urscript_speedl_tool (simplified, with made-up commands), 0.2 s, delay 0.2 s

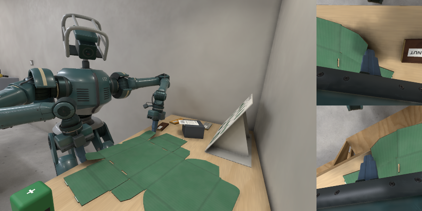R -269 334 492, 13 98 15, 64 -20 75, 0. L -7 335 794, -12 98 -14, 64 19 75, 0. Base. Camera 360, 1 22 97, 100 -6 0

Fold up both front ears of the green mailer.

right: speedl(in_tool([0.000, 0.114, -0.048, -0.02, -0.01, 0.01]), a=5)
right: rq_move(254)
left: speedl(in_tool([0.000, -0.117, -0.050, 0.03, 0.02, 0.00]), a=5)
left: rq_move(255)
set_base([0.000, 0.000, 0.00])
